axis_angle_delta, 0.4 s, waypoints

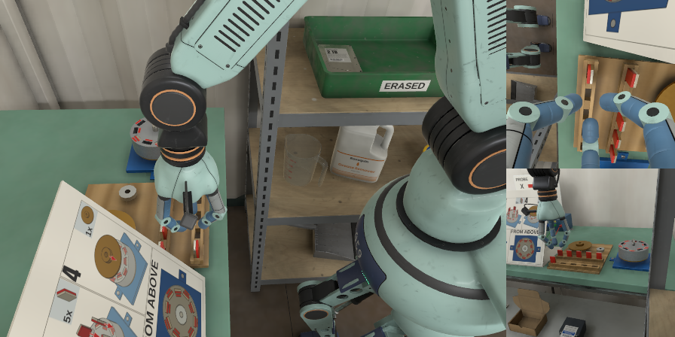R 389 0 88, 0 -1 -100, 91 -42 0, 22, tips 0 -19 147, 16 10 147, -17 10 146. Base. Camera 336 367 584, -8 -69 -72, -100 8 4

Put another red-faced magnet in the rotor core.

position: -0.3 1.3 -5.1; rotation: 0.15 0.09 -0.99 5.1; gripper: 2.2; thumb: 0.0 -0.1 0.0; index: 0.0 0.0 0.0; middle: 0.0 0.0 0.0
base: 0.0 0.0 0.0
